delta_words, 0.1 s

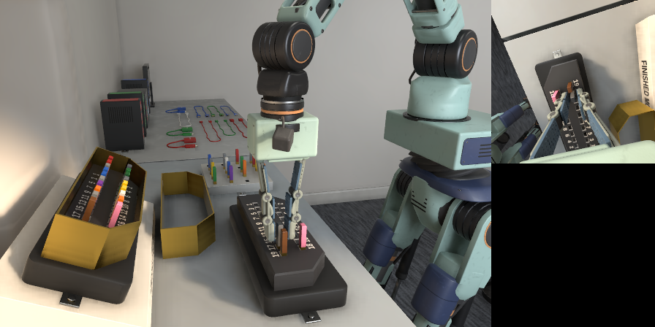R 53 293 567, 0 100 0, -98 0 -20, 20. Base. Camera 394, 0 31 95, 100 1 0

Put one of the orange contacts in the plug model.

R up 11 B500500500
